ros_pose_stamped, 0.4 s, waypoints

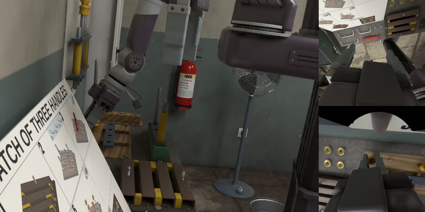R 482 86 73, 40 30 -87, 60 -80 0, 23. L 165 409 336, 1 0 -100, 0 -100 0, 94. Camera 33 987 386, 25 -94 -23, -95 -29 13
right_pose: {position: {x: 0.4819, y: 0.0857, z: 0.0733}, orientation: {x: -0.916, y: -0.307, z: -0.246, w: 0.081}}
right_gripper: {position: 0.0227}
left_pose: {position: {x: 0.1648, y: 0.4091, z: 0.3363}, orientation: {x: -1.000, y: 0.000, z: -0.004, w: 0.002}}
left_gripper: {position: 0.0940}

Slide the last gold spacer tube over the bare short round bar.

right_pose: {position: {x: 0.4818, y: 0.0859, z: 0.0792}, orientation: {x: -0.916, y: -0.307, z: -0.247, w: 0.082}}
right_gripper: {position: 0.0000}
left_pose: {position: {x: 0.1650, y: 0.4092, z: 0.3363}, orientation: {x: -1.000, y: 0.000, z: -0.004, w: 0.002}}
